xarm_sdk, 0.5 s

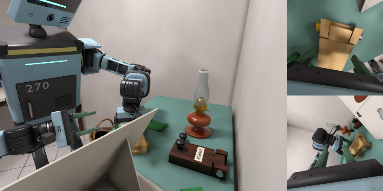R 504 19 1018, 28 96 2, 47 -12 -87, 44. L 509 179 900, -10 5 -99, -58 -81 2, 110. Base. Camera 983 -201 1283, -68 65 -33, 70 72 -1
right.set_servo_cartesian([504.1, 18.6, 1017.9, -88.9, -29.2, -16.8])
right.set_gripper_position(344)
left.set_servo_cartesian([509.3, 178.8, 899.7, 179.0, 6.4, -35.5])
left.set_gripper_position(850)
base.move(0.0, 0.0, 0.0)

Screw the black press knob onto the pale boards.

right.set_servo_cartesian([504.1, 18.5, 1018.0, -88.9, -29.2, -16.8])
left.set_servo_cartesian([545.4, 222.1, 977.3, 182.4, 4.4, 4.4])
left.set_gripper_position(499)
base.move(0.1, 0.1, 0.0)
